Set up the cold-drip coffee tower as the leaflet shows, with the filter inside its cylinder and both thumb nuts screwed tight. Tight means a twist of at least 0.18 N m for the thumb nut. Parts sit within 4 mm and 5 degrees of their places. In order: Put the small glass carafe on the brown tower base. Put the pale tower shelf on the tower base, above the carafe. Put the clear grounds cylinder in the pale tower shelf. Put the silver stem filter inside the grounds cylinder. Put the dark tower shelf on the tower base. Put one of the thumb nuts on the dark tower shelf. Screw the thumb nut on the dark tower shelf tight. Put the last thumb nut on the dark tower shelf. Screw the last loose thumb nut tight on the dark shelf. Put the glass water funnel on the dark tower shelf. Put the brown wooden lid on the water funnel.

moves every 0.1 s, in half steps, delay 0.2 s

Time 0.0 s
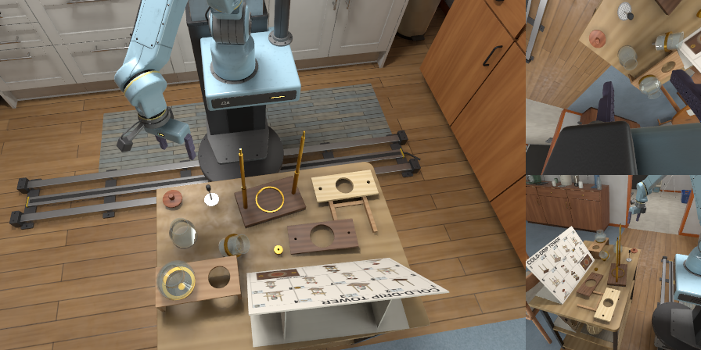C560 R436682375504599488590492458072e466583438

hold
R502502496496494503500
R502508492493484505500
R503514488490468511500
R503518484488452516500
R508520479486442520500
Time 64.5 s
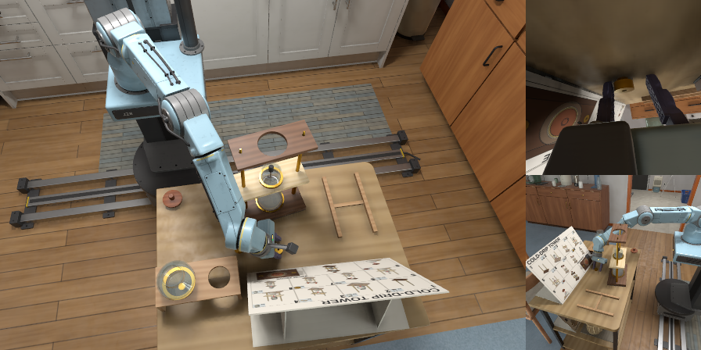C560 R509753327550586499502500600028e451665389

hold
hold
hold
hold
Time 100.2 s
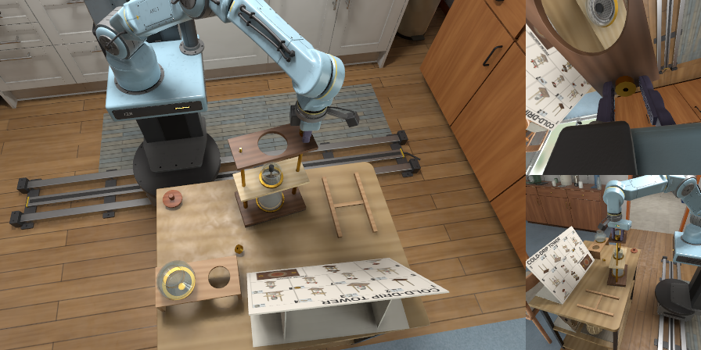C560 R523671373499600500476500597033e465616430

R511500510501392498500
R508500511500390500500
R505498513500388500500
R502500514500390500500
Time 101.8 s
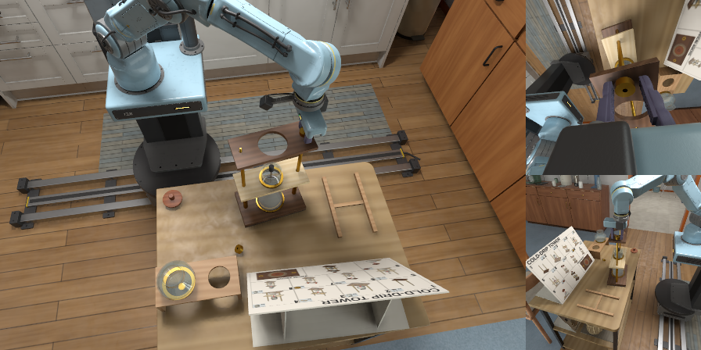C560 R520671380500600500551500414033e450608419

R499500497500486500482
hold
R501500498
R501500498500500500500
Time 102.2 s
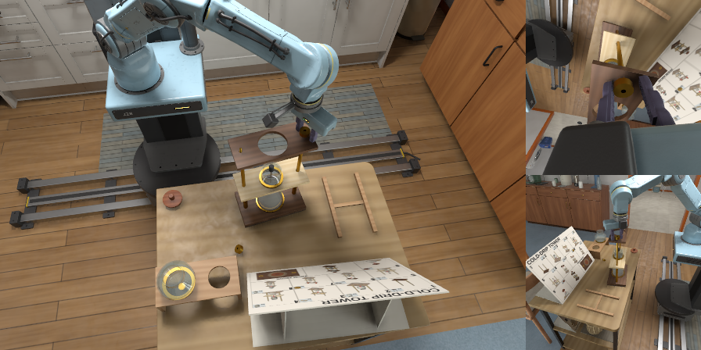C560 R520671380500600500569500428026e449609418

hold
hold
R500500500500514500500
R504500502500552500500
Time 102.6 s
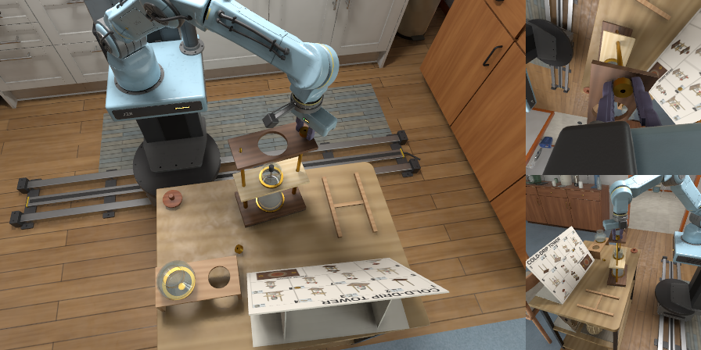C560 R520671380500600500569500428024e449609418

R507500504500586500500
R510500503500604500500
R511500501499608502500
R512500499499608502500
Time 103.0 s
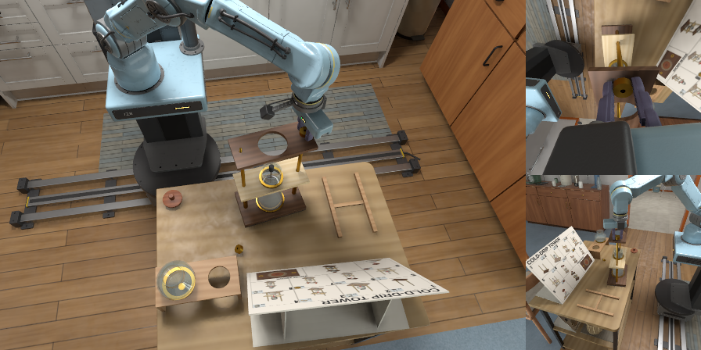C560 R522671380500600500520500402024e452609421

R511500496499608502500
R509500495499606502500
R508500493499606502500
R506500492498606499500
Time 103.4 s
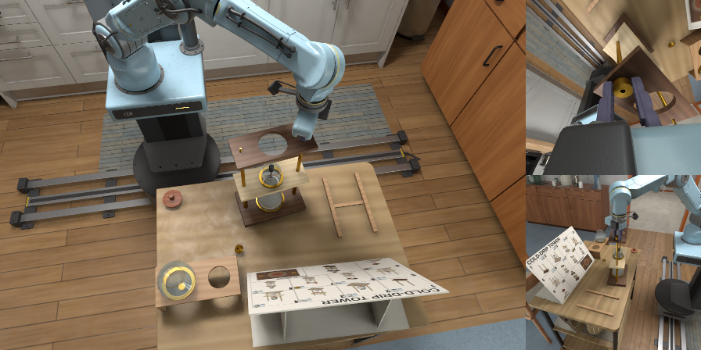C560 R524671380500600500451500413024e456611424

R506500492498606499500
R504500491500608500500
R503500490500608500500
R501500489500608500500
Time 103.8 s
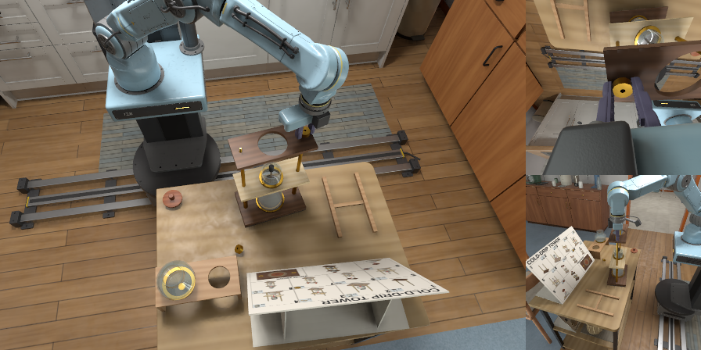C560 R525671378500600500403500475023e460613426

R498500490499606502500
R495500491499606502500
R495500493500606500500
R492500494500608500500
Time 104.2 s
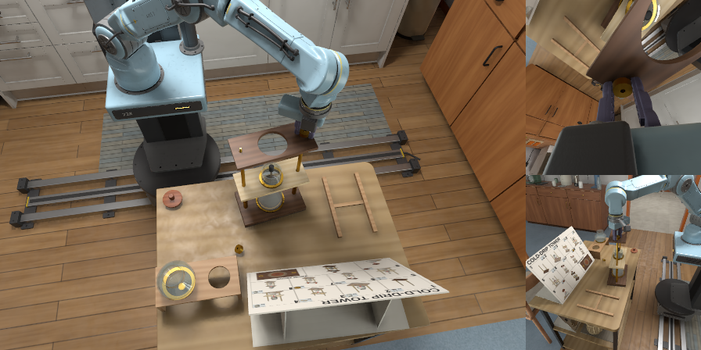C560 R524671375500600500421500562023e463614429

R494500495500594500500
R497500496500556500500
R501500498500520500500
hold
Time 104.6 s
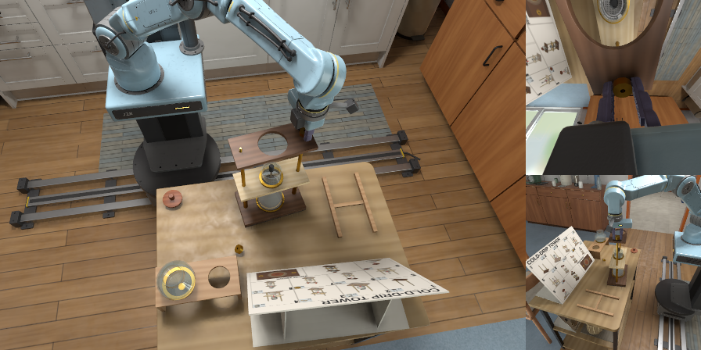C560 R523671374500600500473500596023e464615431

hold
R500500500500516500500
R498500499500528500500
R498500499500522500500
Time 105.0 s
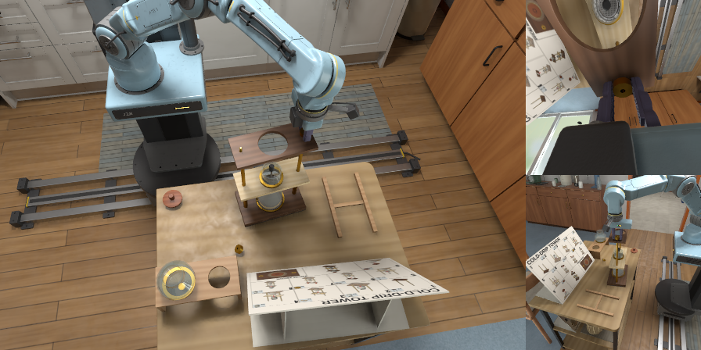C560 R523671374500600500480500598023e465615431

hold
R501500498500504500500
hold
R501500498500502500515
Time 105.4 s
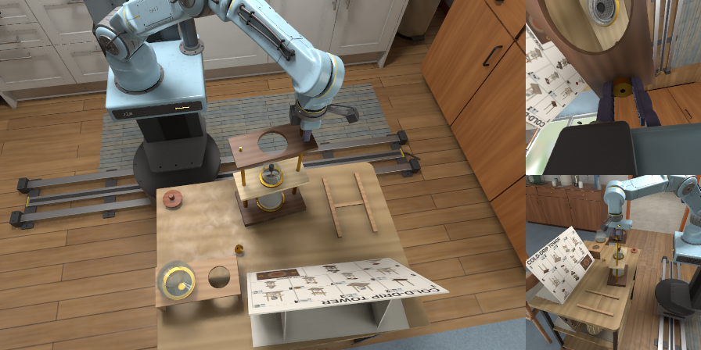C560 R522671374500600500489500599023e465615432

R501500498500502500509
hold
hold
hold
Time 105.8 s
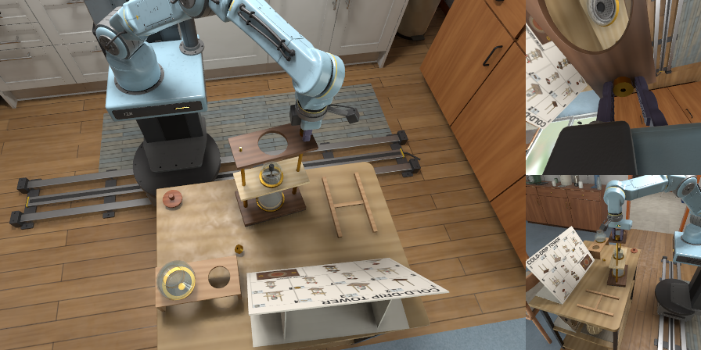C560 R523671374500600500490500599032e465615432

hold
R499486497
R501472494
R501460494
R500458491498500499500
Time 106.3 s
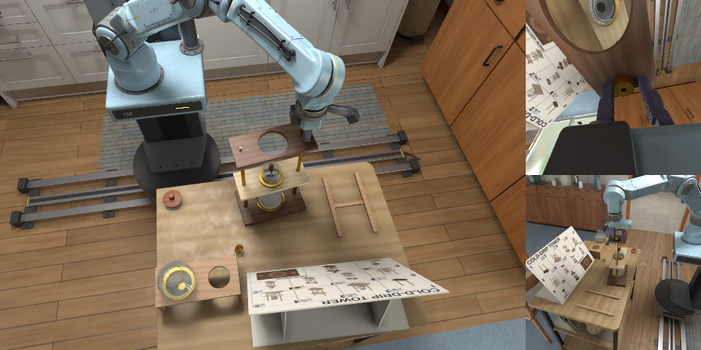C560 R523668373500600500490500600032e465615431

R494468475494498495500
R487486454491496491500
R479502430486494487500
R474512412484494483500
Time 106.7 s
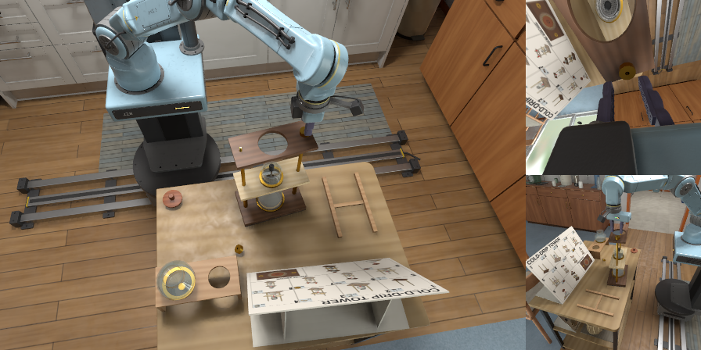C560 R521661368503600496489504599032e463615428

R469518405483492485500
R466526401482492487500
R464534405484492488500
R461540407484492488500
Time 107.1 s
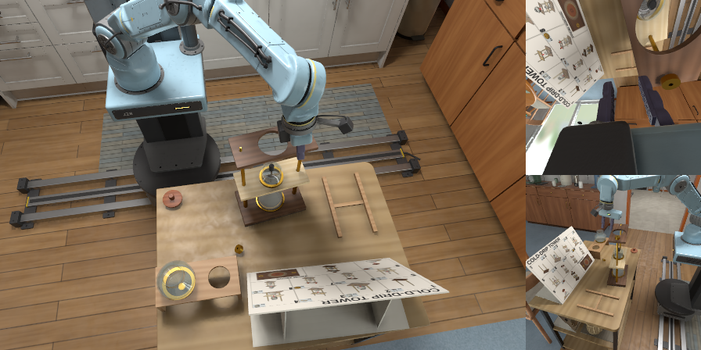C560 R515665348514598484485518597032e457615420

R456548416486494489500
R453556424486494491500
R450564438489494495500
R449574450493494496500
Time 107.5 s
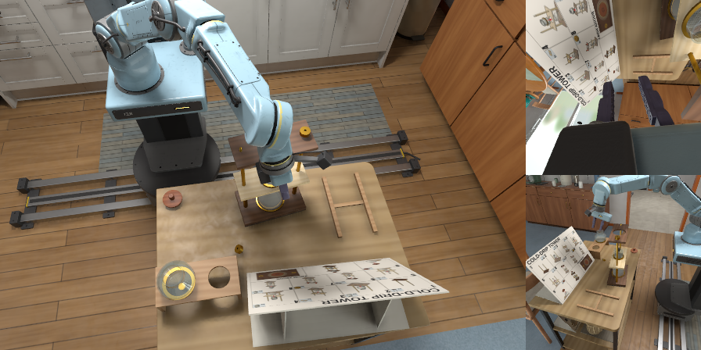C560 R505675329523594475482530594032e452617411

R447582467495494497500
R447586481496496498500
R449588495497496501500
R451592505
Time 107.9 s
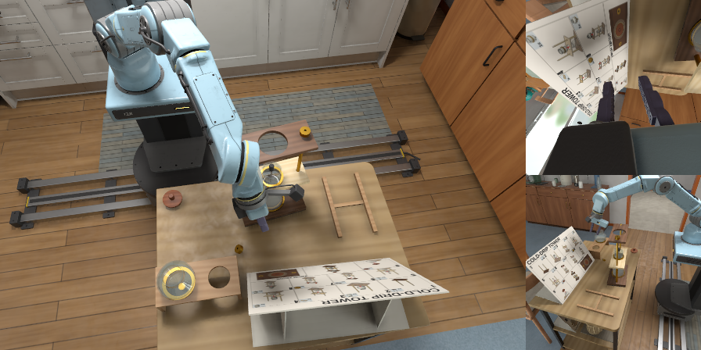C560 R495690321526593472479534592032e446619405

R455594514501498503500
R459594520
R464596525501500503500
R470594530501500503500
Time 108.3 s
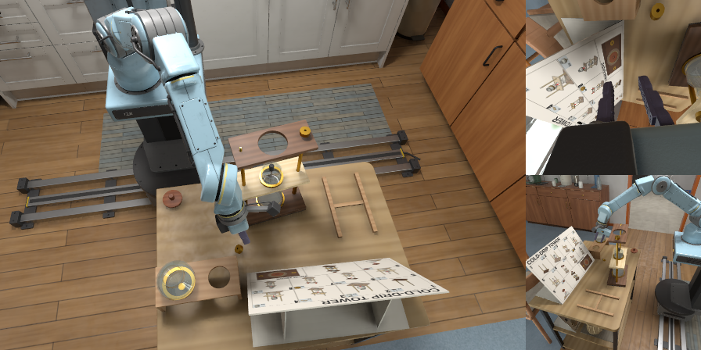C560 R484713324525593472476534591032e443622401

R477590529504500502500
R481582524505502503500
R489564514505504503500
R497542505504506502500
